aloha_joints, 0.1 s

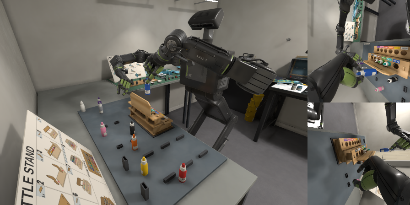R joints 91 61 -89 93 129 -59 -106, 520 -219 956, 52 23 -82, -41 91 0, 13, tips 15 27 124, 15 67 126, 6 44 74, -10 40 66, -22 39 59. L joints 95 38 -70 94 118 -68 -77, 489 39 1092, 49 -31 -81, 54 84 1, 6, tips 15 -31 124, 16 -60 126, 7 -45 62, -10 -43 56, -22 -42 51. Torso joints 358. Base. Camera 850 588 1283, -53 -74 -42, -81 59 -1
[1.664, 0.668, -1.227, 1.648, 2.060, -1.186, -1.343, 0.06, 0.015, -0.031, 0.124, 0.016, -0.060, 0.126, 0.007, -0.045, 0.062, -0.010, -0.043, 0.056, -0.022, -0.042, 0.051, 1.584, 1.073, -1.556, 1.619, 2.257, -1.032, -1.843, 0.13, 0.015, 0.027, 0.124, 0.015, 0.067, 0.126, 0.006, 0.044, 0.074, -0.010, 0.040, 0.066, -0.022, 0.039, 0.059, 0.358, 0.000, 0.000, 0.000]

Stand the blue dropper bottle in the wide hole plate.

[1.614, 0.733, -1.228, 1.733, 2.059, -1.158, -1.355, 0.00, 0.016, -0.042, 0.121, 0.017, -0.050, 0.122, 0.006, -0.045, 0.062, -0.010, -0.042, 0.056, -0.022, -0.042, 0.051, 1.551, 1.020, -1.534, 1.417, 2.279, -1.082, -1.928, 0.13, 0.015, 0.027, 0.124, 0.015, 0.066, 0.126, 0.006, 0.044, 0.074, -0.010, 0.040, 0.066, -0.021, 0.039, 0.059, 0.358, 0.000, 0.000, 0.000]
